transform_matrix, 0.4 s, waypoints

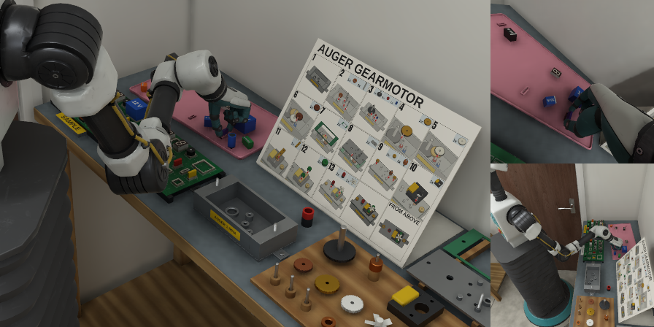R 526 -402 27, 0 0 -100, 75 -66 0, 6, tips 15 32 125, 15 63 125, 7 43 70, -9 40 62, -21 39 56. Base. Camera -1026 -463 1039, 81 0 -58, 5 -100 6
matrix: 0.659 0.752 -0.001 0.526 0.752 -0.659 0.001 -0.402 0.000 -0.002 -1.000 0.027; gripper: 0.006; thumb: 0.015 0.032 0.125; index: 0.015 0.063 0.125; middle: 0.007 0.043 0.070; ring: -0.009 0.040 0.062; little: -0.021 0.039 0.056
base: 0.000 0.000 0.000

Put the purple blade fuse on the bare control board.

matrix: 0.677 0.736 -0.001 0.482 0.736 -0.677 0.002 -0.381 0.000 -0.002 -1.000 0.064; gripper: 0.000; thumb: 0.015 0.035 0.124; index: 0.015 0.060 0.125; ring: -0.010 0.040 0.063; little: -0.021 0.039 0.057
